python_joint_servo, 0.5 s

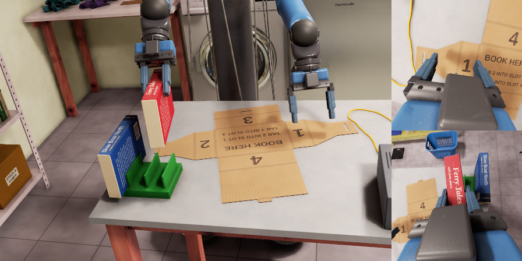R joints -16 20 83 -8 -57 10, 702 -66 218, 73 8 -68, 12 -99 1, 40. L joints 11 4 84 0 -60 1, 554 306 53, 46 9 -88, 20 -98 0, 88. Torso joints 816. Base. Camera 1681 292 700, -83 -23 -51, -19 97 -13
right.servo_j([-0.279, 0.352, 1.453, -0.144, -0.991, 0.176])
right.gripper.move(0.040)
left.servo_j([0.186, 0.070, 1.460, -0.006, -1.044, 0.017])
left.gripper.move(0.088)
torso.move(0.816)
base.move(0.000, 0.000, 0.000)

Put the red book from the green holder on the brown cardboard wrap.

right.servo_j([-0.267, 0.042, 1.718, 0.226, -0.806, -0.431])
right.gripper.move(0.001)
left.servo_j([0.180, 0.071, 1.327, -0.006, -0.908, 0.006])
